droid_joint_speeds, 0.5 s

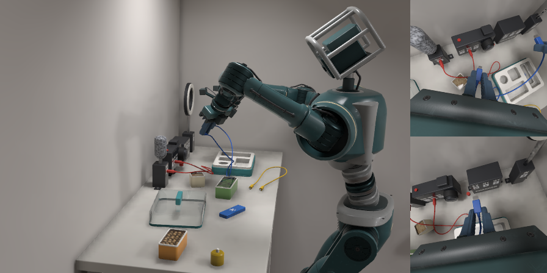R joints 85 45 -76 95 -113 72 37, 604 -192 173, 56 15 -82, 24 -97 -1, 15. L joints 123 21 -117 100 -92 52 61, 542 20 200, 52 -20 -83, -35 -94 0, 12. Torso joints 405. Base. Camera -260 1767 666, 40 -88 -25, -91 -42 2

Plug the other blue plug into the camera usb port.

[-0.27, -0.22, -0.12, -0.40, -0.21, -0.37, -0.07, 1.00, -0.29, -0.38, -0.09, -0.38, -0.15, -0.16, 0.13, 1.00, -0.001, 0.000, 0.000, 0.000]
